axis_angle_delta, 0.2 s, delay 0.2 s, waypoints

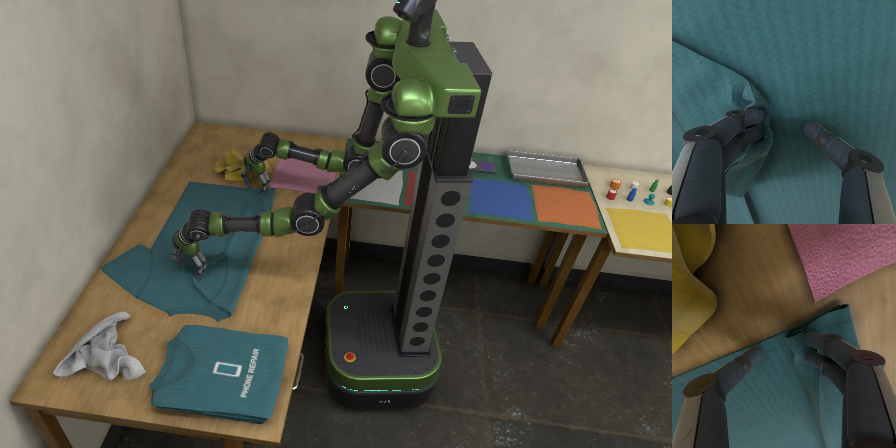R 541 -327 786, 0 0 -100, -88 47 0, 45, tips 0 -31 145, 12 31 147, -12 30 146. L 733 137 787, 0 0 -100, 90 -44 0, 45, tips 0 31 146, 12 -30 147, -12 -31 147. Base. Camera 360 1441 2113, -7 -76 -65, -100 5 5

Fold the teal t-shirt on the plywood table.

right position: 2.3 -0.4 -0.1; rotation: 0.90 0.05 -0.43 0.7; thumb: 0.0 0.0 0.0; index: 0.0 0.0 0.0; middle: 0.0 0.0 0.0
left position: 3.3 -0.8 -0.1; rotation: 0.94 -0.28 0.20 0.5; gripper: 4.4; thumb: 0.0 0.0 0.0; index: 0.0 0.0 0.0; middle: 0.0 0.0 0.0
base: 0.0 0.0 0.0
